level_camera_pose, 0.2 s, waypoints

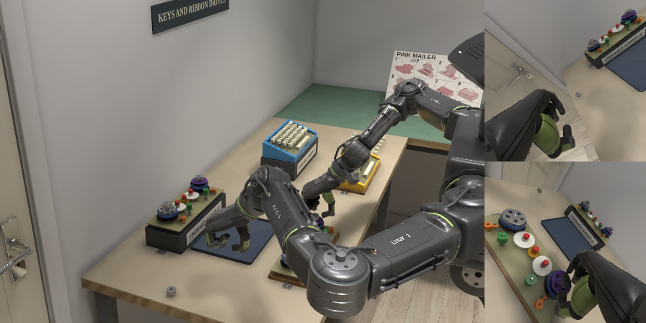R 211 800 1377, 2 100 0, -100 2 5, 21, tips 17 21 107, 17 72 108, 7 43 74, -10 40 65, -22 40 57. L -32 686 1032, 0 100 0, 92 0 -39, 11, tips 17 -28 106, 18 -66 108, 6 -43 74, -10 -40 66, -21 -39 59. Base. Camera 1687, 0 41 91, 100 0 0
R553700594502600500400502505021t500500500i500500500m500500500r500500500l500500500 L492672508500600500592500461011t500500500i500500500m500500500r500500500l500500500 B500500500

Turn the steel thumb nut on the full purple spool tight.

R553700594501600500404501472022l500500502 L492672508501600500592500461012t500501500l501500500
